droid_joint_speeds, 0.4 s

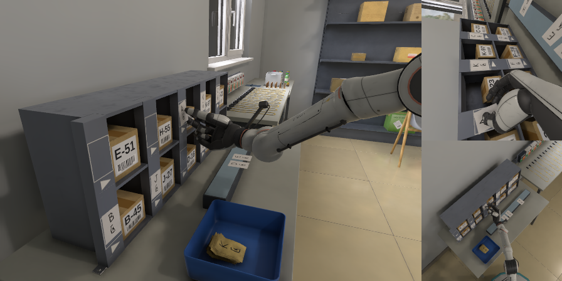R joints 27 31 96 139 46 -39, 853 -277 255, 87 32 37, 49 -69 -54, 32, tips 21 40 176, 34 93 178, 9 94 178, -14 57 94, -31 55 85. Torso joints 328. Base. Camera 357 410 485, 48 -80 -36, -85 -52 1

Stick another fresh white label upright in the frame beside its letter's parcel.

[-0.08, -0.20, 0.08, 0.31, -0.52, 0.00, 0.77, 0.000, 0.000, 0.000, 0.000, 0.000, 0.000, 0.000, 0.000, 0.000, 0.000, 0.000, 0.000, 0.000, 0.000, 0.000, 0.000, 0.000, 0.000, 0.000]
